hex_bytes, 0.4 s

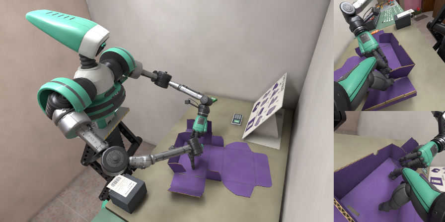R 59 776 699, 3 100 1, 8 -1 100, 85, tips 15 -3 124, 24 97 125, 6 98 125, -10 40 66, -22 39 60. L 76 746 837, -25 96 7, 24 -1 97, 2, tips 15 -38 124, 23 -54 125, 3 -55 126, -10 -43 56, -22 -42 51. Base. Camera 792, -6 55 83, 99 10 0

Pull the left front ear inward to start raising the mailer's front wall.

80080080080080080028480080080080080080080A7F07F8800800800800800800800800800800800800B708028AC8027FE75980181275C7F480580A83A803812838800800800
